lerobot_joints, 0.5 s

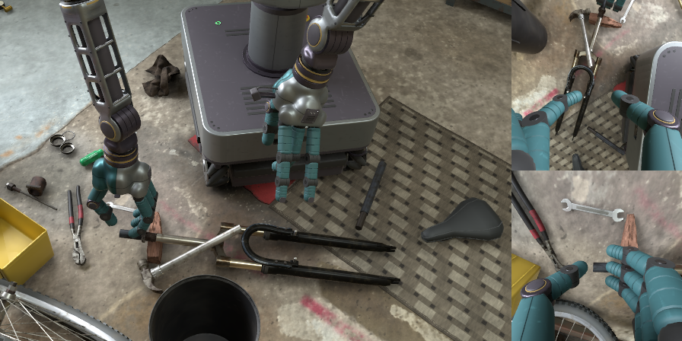R joints 65 107 16 56 59 -20 148, 430 -514 97, 10 -9 -99, 23 97 -6, 37, tips 0 -34 232, 37 31 234, 0 32 234, -37 31 235. L joints -8 92 -1 99 21 -12 -10, 472 -117 372, 2 -26 -97, -100 -5 -1, 60, tips 0 46 232, 37 -164 206, 0 -43 235, -37 -164 207. Torso joints 20. Camera 1372 -421 1402, -62 18 -76, 20 98 7
{"right_j1.pos": 64.6, "right_j2.pos": 107.1, "right_j3.pos": 16.2, "right_j4.pos": 55.8, "right_j5.pos": 58.6, "right_j6.pos": -19.6, "right_j7.pos": 147.6, "right_grip.pos": 18, "right_thumb_x.pos": 0.0, "right_thumb_y.pos": -33.6, "right_thumb_z.pos": 231.9, "right_index_x.pos": 36.8, "right_index_y.pos": 31.4, "right_index_z.pos": 234.5, "right_middle_x.pos": 0.0, "right_middle_y.pos": 31.7, "right_middle_z.pos": 234.4, "right_ring_x.pos": -36.8, "right_ring_y.pos": 31.4, "right_ring_z.pos": 234.6, "left_j1.pos": -8.0, "left_j2.pos": 92.0, "left_j3.pos": -0.8, "left_j4.pos": 98.8, "left_j5.pos": 21.1, "left_j6.pos": -12.0, "left_j7.pos": -10.1, "left_grip.pos": 30, "left_thumb_x.pos": 0.0, "left_thumb_y.pos": 45.5, "left_thumb_z.pos": 232.1, "left_index_x.pos": 36.8, "left_index_y.pos": -164.0, "left_index_z.pos": 206.4, "left_middle_x.pos": 0.0, "left_middle_y.pos": -43.2, "left_middle_z.pos": 235.0, "left_ring_x.pos": -36.8, "left_ring_y.pos": -164.2, "left_ring_z.pos": 206.6, "t1.pos": 20.0}

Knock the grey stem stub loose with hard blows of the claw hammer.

{"right_j1.pos": 63.7, "right_j2.pos": 109.2, "right_j3.pos": 15.2, "right_j4.pos": 51.8, "right_j5.pos": 62.6, "right_j6.pos": -18.1, "right_j7.pos": 144.3, "right_grip.pos": 18, "right_thumb_x.pos": 0.0, "right_thumb_y.pos": -34.0, "right_thumb_z.pos": 232.2, "right_index_x.pos": 36.9, "right_index_y.pos": 31.6, "right_index_z.pos": 234.3, "right_middle_x.pos": 0.0, "right_middle_y.pos": 31.8, "right_middle_z.pos": 235.2, "right_ring_x.pos": -36.9, "right_ring_y.pos": 31.4, "right_ring_z.pos": 234.7, "left_j1.pos": -8.1, "left_j2.pos": 92.0, "left_j3.pos": -0.9, "left_j4.pos": 98.7, "left_j5.pos": 21.1, "left_j6.pos": -12.0, "left_j7.pos": -10.1, "left_grip.pos": 30, "left_thumb_x.pos": 0.0, "left_thumb_y.pos": 45.8, "left_thumb_z.pos": 232.1, "left_index_x.pos": 36.9, "left_index_y.pos": -163.9, "left_index_z.pos": 206.9, "left_middle_x.pos": 0.0, "left_middle_y.pos": -43.5, "left_middle_z.pos": 234.9, "left_ring_x.pos": -36.9, "left_ring_y.pos": -164.1, "left_ring_z.pos": 206.6, "t1.pos": 20.0}
